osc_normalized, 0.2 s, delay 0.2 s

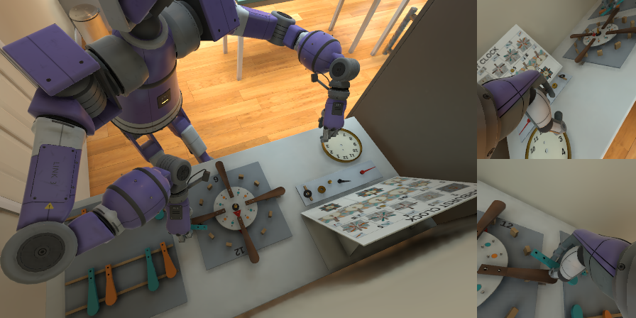R 340 -219 61, 0 0 -100, 65 -76 0, 14, tips 15 32 124, 23 60 125, 6 62 126, -10 43 56. L 476 317 120, 0 1 -100, -59 81 0, 21, tips 17 -21 107, 17 -72 108, 6 -43 74, -10 -40 66. Base. Camera 540 -245 785, -29 38 -88, 76 65 3

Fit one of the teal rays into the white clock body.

[-0.043, 0.206, -0.035, -0.004, 0.000, -0.098, 1.00, 0.000, 0.000, 0.000, 0.000, 0.000, 0.000, 0.000, 0.000, 0.000, 0.000, 0.000, 0.000, 0.000, 0.000, 0.000, 0.000, 0.000, 0.000, 0.55, 0.000, 0.000, 0.000, 0.000, 0.000, 0.000, 0.000, 0.000, 0.000, 0.000, 0.000, 0.000, 0.000, 0.000, 0.000]
